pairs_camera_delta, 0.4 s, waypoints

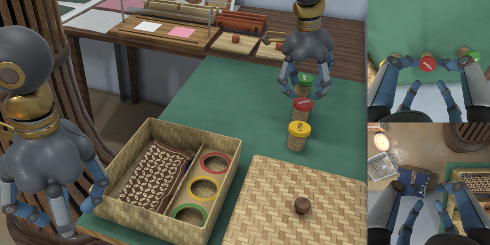R -202 150 601, 0 80 60, 92 -23 31, 50, tips 0 -35 179, 35 0 179, 0 35 179, -35 0 179. L 348 -102 1016, 17 79 59, -39 -50 77, 71, tips 0 45 179, 45 0 179, 0 -46 179, -46 0 179. Base. Camera 648, 0 -80 -60

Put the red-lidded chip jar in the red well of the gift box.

R: position x=+0 y=+1 z=+0 rotation rx=-0.2 ry=+0.3 rz=-0.4 grip=-1 thumb thumb_x=+0 thumb_y=+0 thumb_z=+0 index index_x=+0 index_y=+0 index_z=+0 middle middle_x=+0 middle_y=+0 middle_z=+0 ring ring_x=+0 ring_y=+0 ring_z=+0 | L: position x=+2 y=+40 z=+27 rotation rx=-0.1 ry=+0.0 rz=-0.2 thumb thumb_x=+0 thumb_y=+0 thumb_z=+0 index index_x=+0 index_y=+0 index_z=+0 middle middle_x=+0 middle_y=+0 middle_z=+0 ring ring_x=+0 ring_y=+0 ring_z=+0 | base forward=+0 left=+0 turn_left=+0.0
